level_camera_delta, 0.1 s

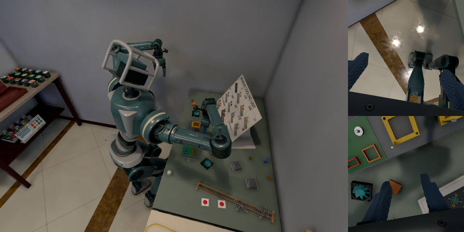R 179 872 782, 0 100 -1, 40 1 92, 44. L -125 731 1243, 0 100 0, 60 0 -80, 110. Base. Camera 1011, -2 69 72, 100 2 0

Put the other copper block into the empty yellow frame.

R500500500 L500500500 B487475468
